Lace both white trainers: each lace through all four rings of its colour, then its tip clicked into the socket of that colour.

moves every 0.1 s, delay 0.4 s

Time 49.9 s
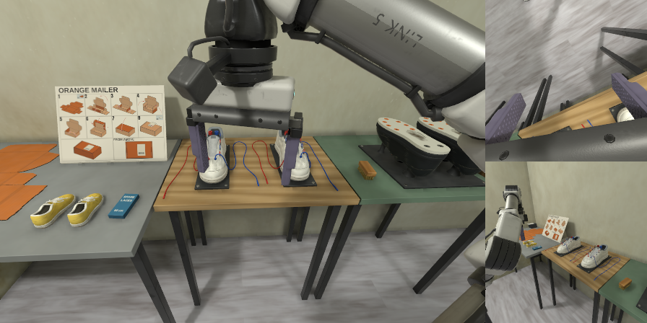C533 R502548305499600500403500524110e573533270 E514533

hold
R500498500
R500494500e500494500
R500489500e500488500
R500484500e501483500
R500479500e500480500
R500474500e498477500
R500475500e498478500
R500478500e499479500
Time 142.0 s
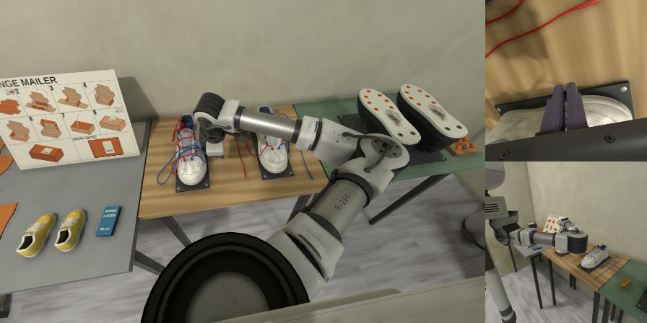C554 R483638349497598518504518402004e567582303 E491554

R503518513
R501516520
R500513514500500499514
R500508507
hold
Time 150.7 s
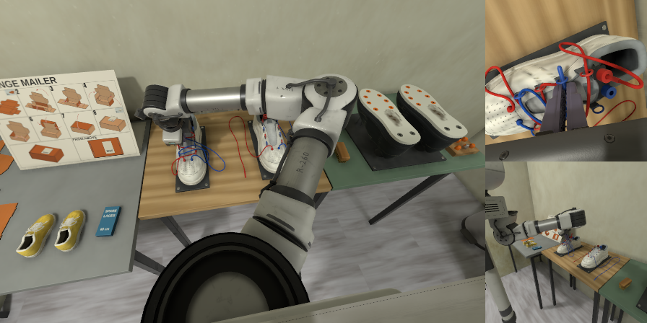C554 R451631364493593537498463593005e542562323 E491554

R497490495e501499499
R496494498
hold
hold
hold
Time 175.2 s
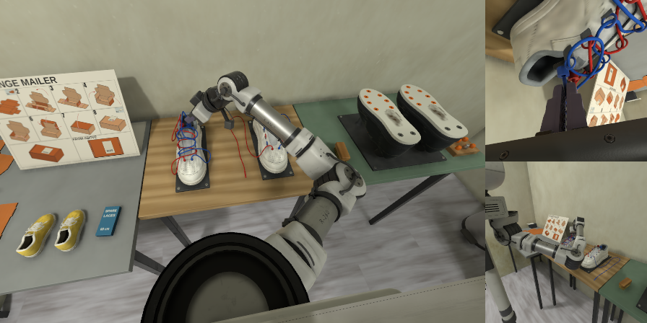C554 R456620377430568523469500405004e559607305 E491554

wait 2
R500505500
R500510500
R500511500
R499511500
hold
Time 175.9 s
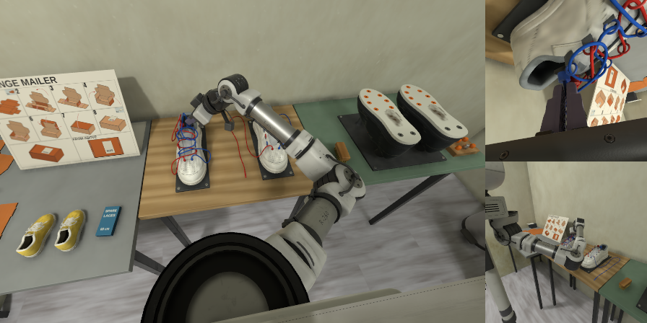C554 R456621377430568523469500405004e559608304 E491554

R499512500
hold
hold
R499506500
R499501500
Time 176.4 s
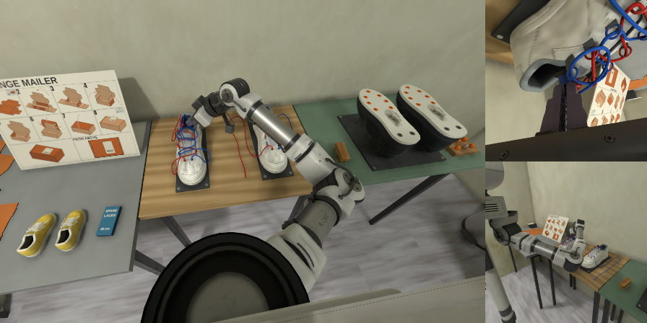C553 R456623377429566524469500405004e559610303 E491554

hold
R499501500500500499510
hold
hold
hold
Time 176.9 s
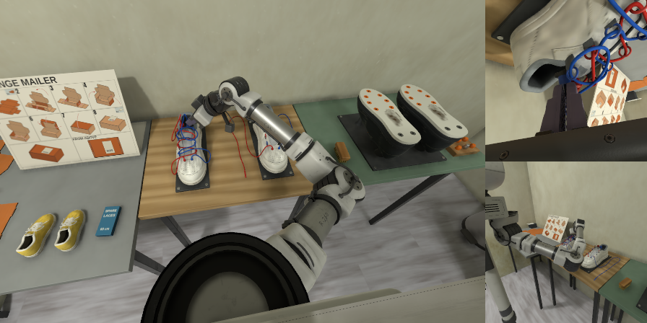C554 R456622377430567523469500405004e559609303 E491554

hold
hold
hold
hold
R510491497500499500500
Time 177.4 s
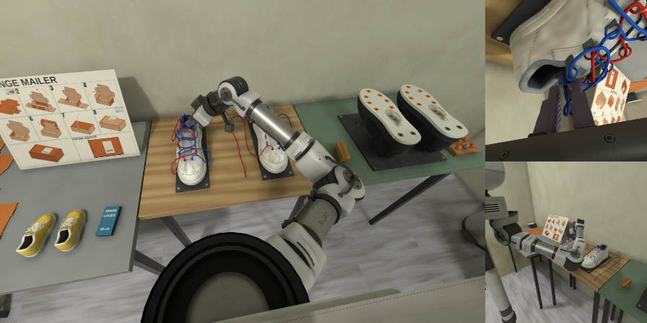C554 R455623377430568523469500405014e559609304 E491554

R520482493500495499500
R524481490499479496500
R522486488498461493500e489479520
R519490488499451492500e477475531
R516493488501447492503e469471536
R515494488503446492500e466466535
R514495489504445493500e468450531
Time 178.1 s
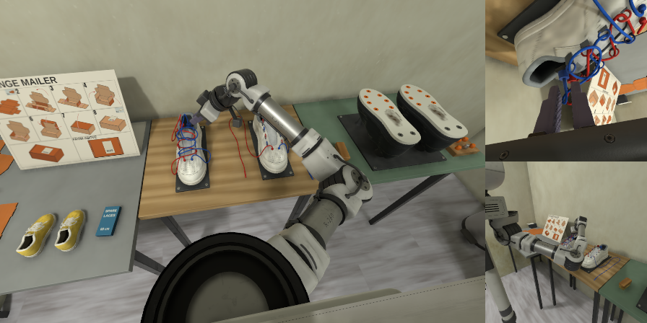C554 R462617374430570514481501402014e561605304 E491554

R515496489506445494500e473437524
R516495490507446494500e475434515
R516496491508447496500e476438509
R516498492509447498500e480438501
R516501491509447500500e487447495
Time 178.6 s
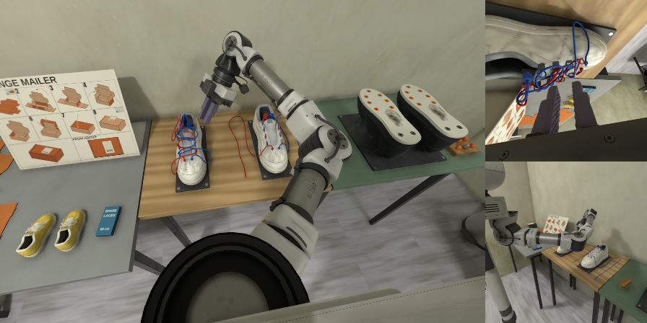C554 R471614368456580459569501428017e547587320 E491554

R516503491508447501503e497468493
R515505491507446503500
R515507491506446505500
R516508491505447506500
R516510491504447507500
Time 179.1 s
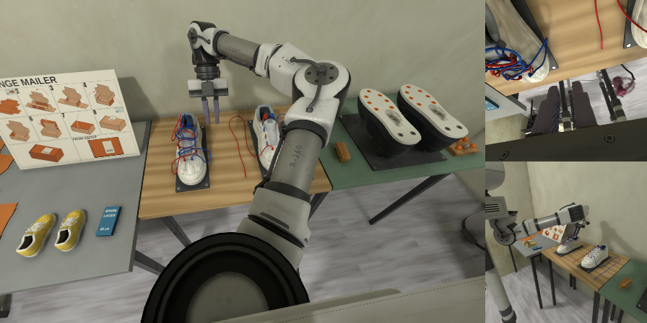C554 R480613363508589454598500517017e536555323 E491554

R515513492502447508500
R515516491501447508500
R515517491499447509500
R515518491497447508503
R515519491495447507500
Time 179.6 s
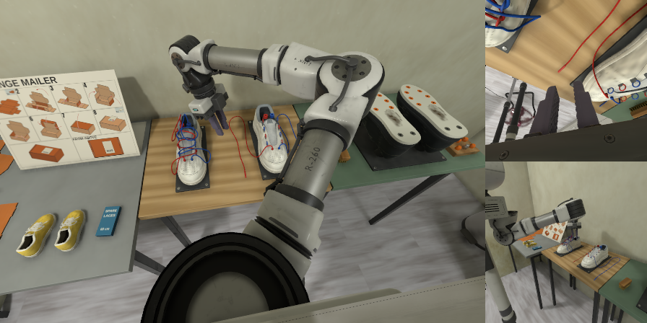C554 R488617358530595487539500592020e546551317 E491554

R515519490493447507500
R515519490492447506500
R515521490492447504500
R515529490491450503500e513525486
R513536491492457501500
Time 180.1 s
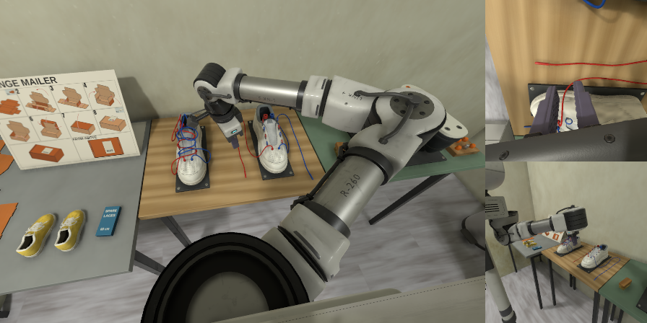C554 R496626353514599509445500584020e565559303 E491554

R508537495495474500500
R503532498498490500500
R500519500
hold
R500500500
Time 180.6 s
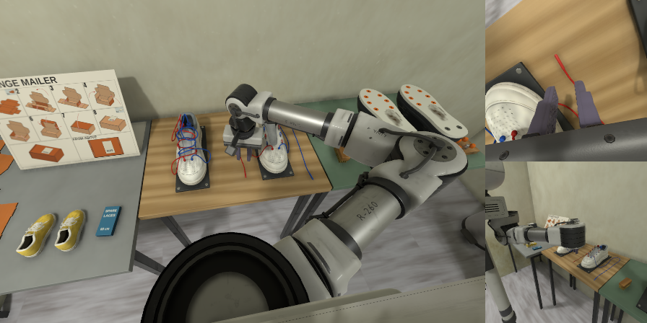C554 R503640347500600501400500508023e575571293 E491554

hold
R500502500500499500495
R499510501500494500500
R498519502500489500500
R498520502500491500500
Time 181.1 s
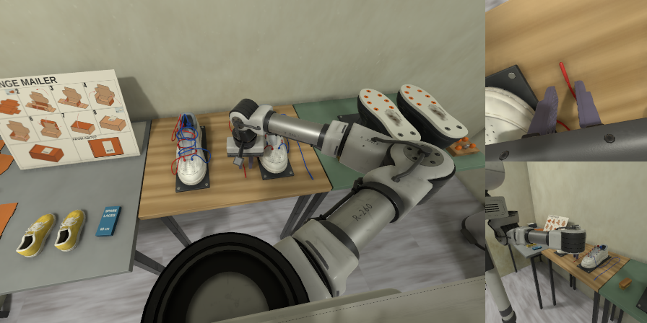C554 R504649347500600500400500499023e575575293 E491554

R499516500
R500508500
hold
R502505500500500499480
hold
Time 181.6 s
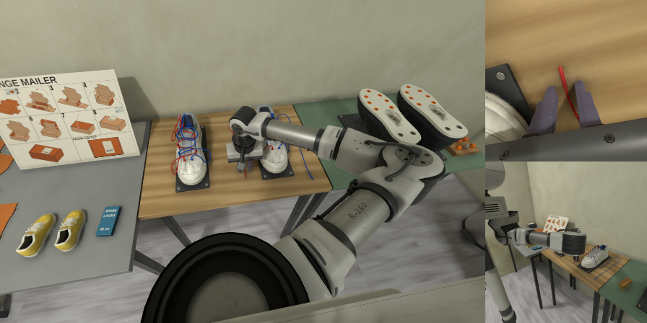C554 R503656347500600500401500487023e574578295 E491554

hold
hold
hold
R503494502502521499500
R502482504503542500500e503497496
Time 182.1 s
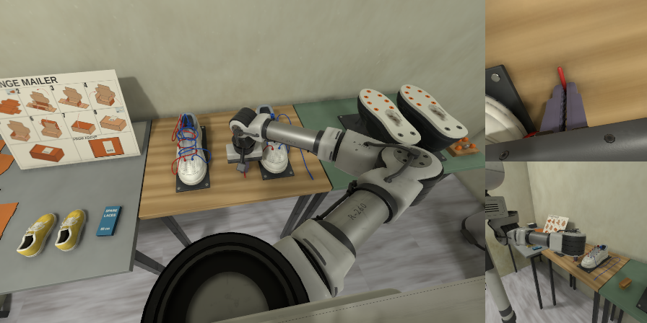C553 R503656348499600500401499487004e574579295 E491554

R499473505504552502500e503496496
R499472504504554503500e503495496
R502476503505555504500e505496493
R504481502505555505500e506498491
R506486501505555506500e507502489
R507489500505555507500
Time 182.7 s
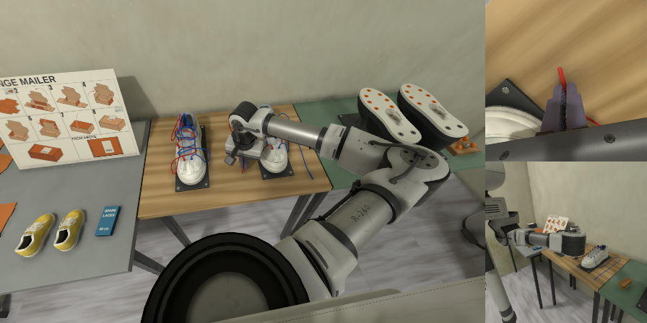C554 R503649349499600504407498536004e575577293 E491554

R508490499505554508500
R508490499505554509500e509508484
R508491499505554511500e506513485
R508491499504554512500
R509491499504554512500
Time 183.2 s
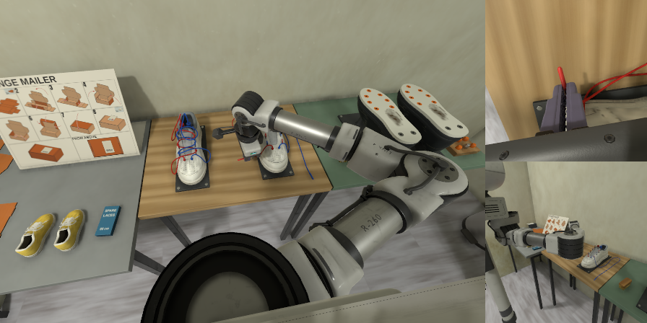C554 R505639350498599513481487597004e578577288 E491554

R509492500504554513500
R509493502503553514500
R510495503503553515500
R511496505503553516500
R512497506502553517500
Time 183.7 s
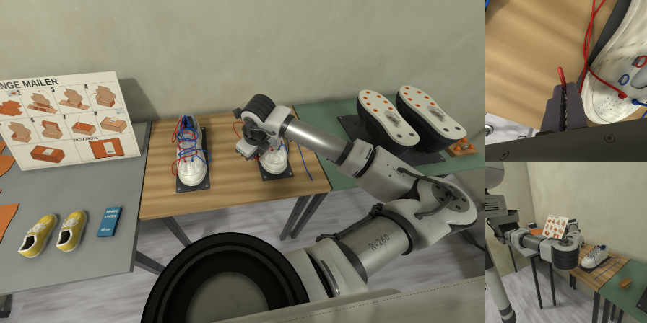C554 R510636349496597523574487566004e582584280 E491554

R513498507502552518500
R513499507502552518500
R515499508501552519500e497527492
R517499509501549518500
R522500511501538514500
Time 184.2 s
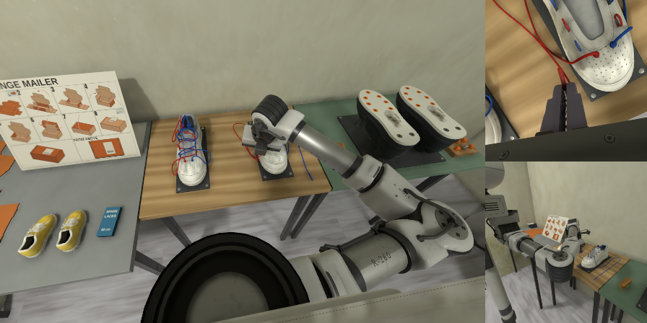C554 R515633352495595531596513475004e583593273 E491554

R524500511500526509500
R517501507500513505500
R506501503500504501500
hold
R499500500500500500500
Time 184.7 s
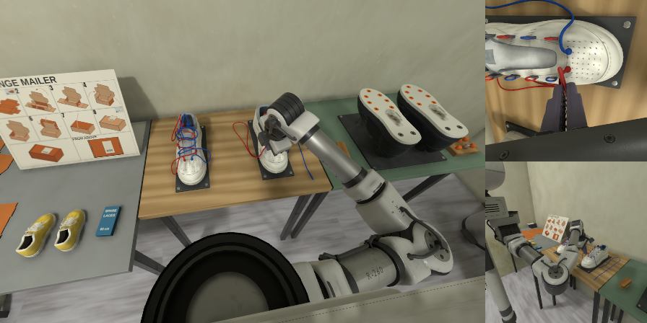C554 R524631356495593537535536414004e582604268 E491554

R499500501
R497499505500499500500
R495500509500498501500
R496502508498496505500
R499504505497495510500
